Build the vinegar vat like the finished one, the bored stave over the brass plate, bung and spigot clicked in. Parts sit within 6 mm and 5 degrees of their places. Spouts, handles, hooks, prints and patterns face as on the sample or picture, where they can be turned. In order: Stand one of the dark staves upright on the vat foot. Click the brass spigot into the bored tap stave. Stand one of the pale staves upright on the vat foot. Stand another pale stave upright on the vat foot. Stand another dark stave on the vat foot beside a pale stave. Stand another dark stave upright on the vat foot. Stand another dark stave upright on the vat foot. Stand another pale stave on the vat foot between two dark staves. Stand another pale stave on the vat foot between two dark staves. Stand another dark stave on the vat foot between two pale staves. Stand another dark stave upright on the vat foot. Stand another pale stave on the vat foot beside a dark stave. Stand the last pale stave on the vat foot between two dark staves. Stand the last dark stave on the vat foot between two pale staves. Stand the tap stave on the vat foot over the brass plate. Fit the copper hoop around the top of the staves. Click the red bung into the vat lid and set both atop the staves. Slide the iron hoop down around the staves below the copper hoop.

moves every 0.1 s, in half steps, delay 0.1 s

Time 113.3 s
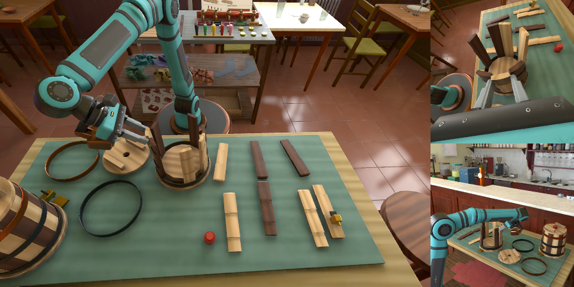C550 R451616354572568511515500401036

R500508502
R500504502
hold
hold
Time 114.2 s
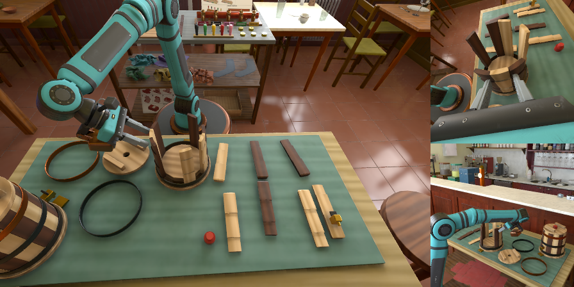C550 R451618354573568511514500401046

R492492501
R482484499
R468474497
R459466492
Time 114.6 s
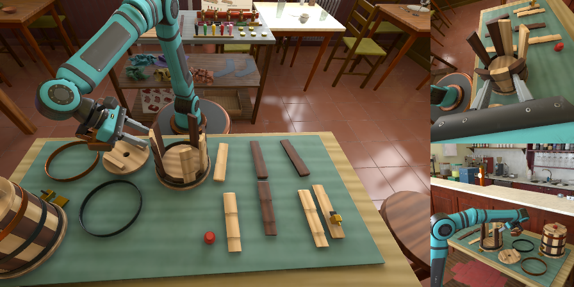C550 R451618354573568511515500401046

R468460473496496501500
R489460448493492503500
R520462420489486506500
R546468402484480510497
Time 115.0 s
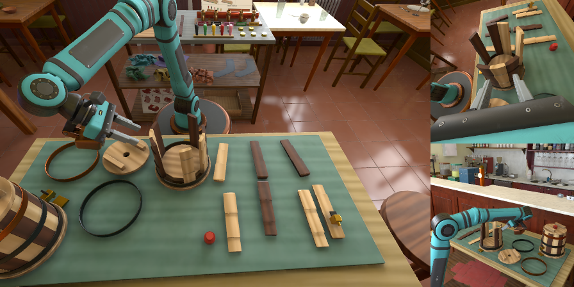C550 R445612351572569511516499401046

R572474393482474511500
R592484390479470512500
R608496395478468513500
R620504404477466514500
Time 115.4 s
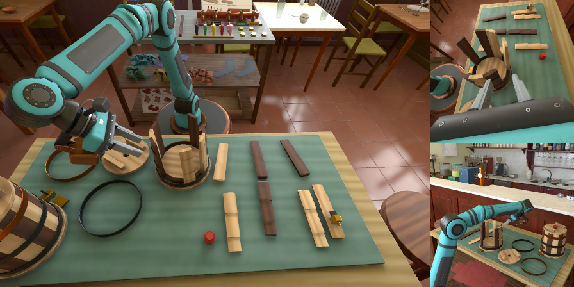C550 R454609336566574513528492404043

R628512415477464518500
R633518424478462517500
R637524431476460518500
R639528438476458519500
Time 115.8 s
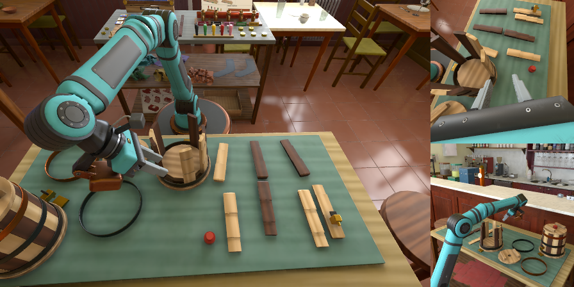C550 R472610322557581516546485412043

R639530444477456519500
R640532448479456520500
R641532451479454519500
R642534453480454519500
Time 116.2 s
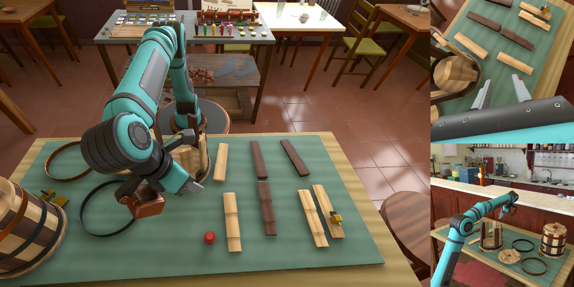C550 R493615312544588518566482427043

R644534456480454519500
R644536460480454520500
R645536461480456520500
R646536464481456519500
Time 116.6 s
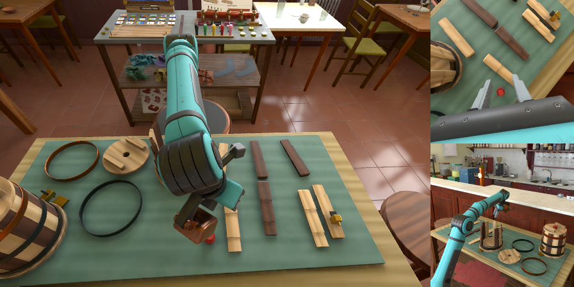C550 R514620305530594518583483447043

R645536466481456520500
R646538467482456517500
R645540470483458516500
R646542471484460516500
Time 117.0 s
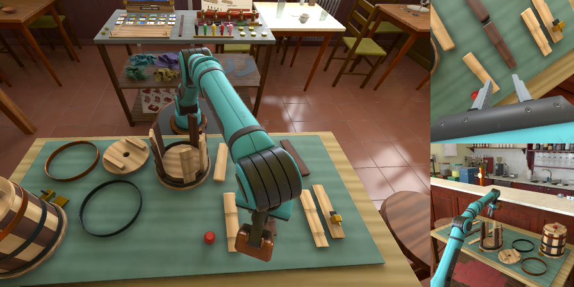C550 R536626299516598514594489469043

R647544476483464515500
R647548478484466513500
R645554482483470511500
R641558485485472510500
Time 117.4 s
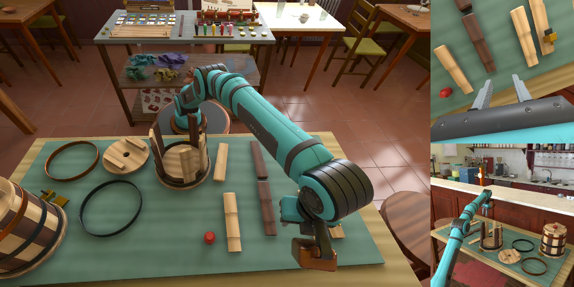C550 R558633294506599508599495489043

R630562489486476507500
R612560493490482506500
R576558496494488504500
R542552499496494502500
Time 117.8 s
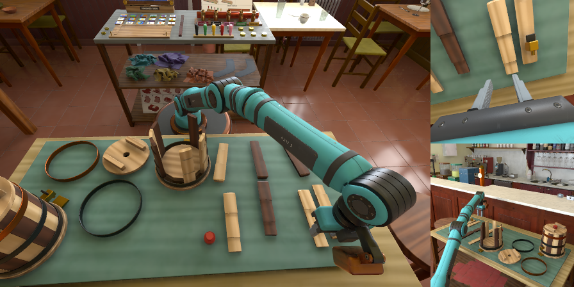C550 R578643292501600502600499503043

R516540501
R504526502
R500514504
hold
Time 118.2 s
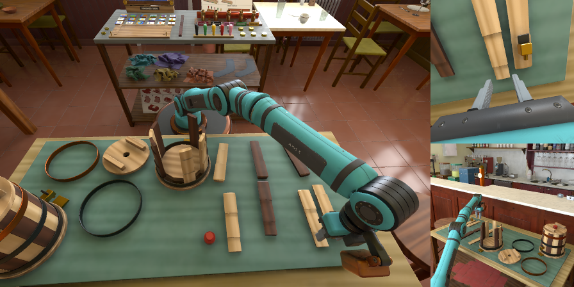C550 R584650291500600500600500506043

hold
hold
hold
hold
hold
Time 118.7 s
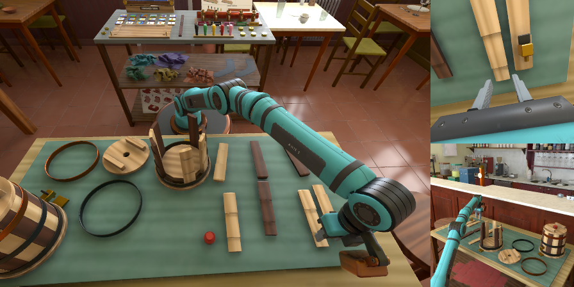C550 R584651292500600500600500506043

R498494502
hold
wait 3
R496512502
R496526502
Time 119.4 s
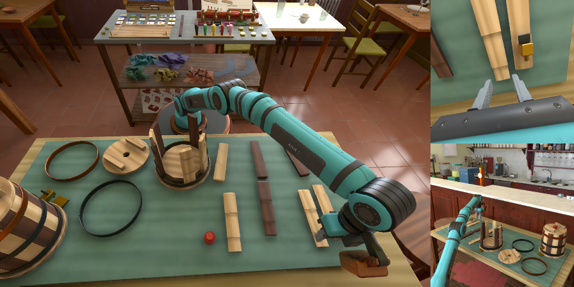C550 R584651291500600500600500506043

R496538502
R498542504
R498538504
R498530504
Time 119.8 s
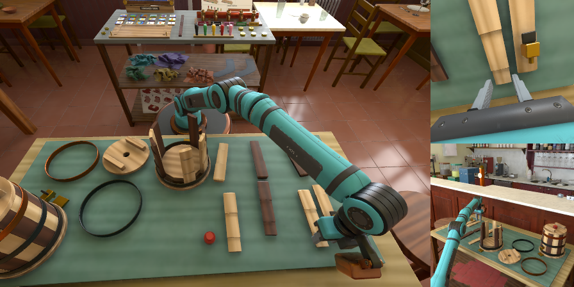C550 R583657291500600500600500506043

R498520502
R500514502
hold
hold
